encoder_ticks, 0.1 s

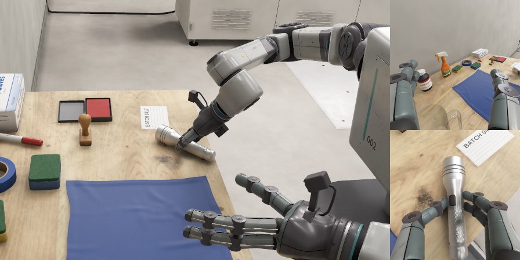R joints 10 70 -14 137 -146 98 -4, 413 -368 24, 42 -39 -82, -68 -74 0, 23, tips 0 -20 145, 12 20 146, -12 20 146. L joints -2 51 17 137 -100 37 -112, 478 184 301, 76 -64 -7, -64 -75 -17, 126, tips 0 75 145, 12 -74 147, -12 -74 147. Torso joints 268. Camera 648 678 731, -20 -82 -53, -98 19 8
2158,2847,1893,3611,388,3158,2007,23,0,-20,145,12,20,146,-12,20,146,2022,2623,2243,3611,908,2464,770,126,0,75,145,12,-74,147,-12,-74,147,268

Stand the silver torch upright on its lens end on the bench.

2162,2848,1902,3612,403,3165,2009,7,0,7,131,12,-1,138,-12,-1,138,2021,2623,2244,3611,908,2464,769,126,0,75,145,12,-74,147,-12,-74,147,268
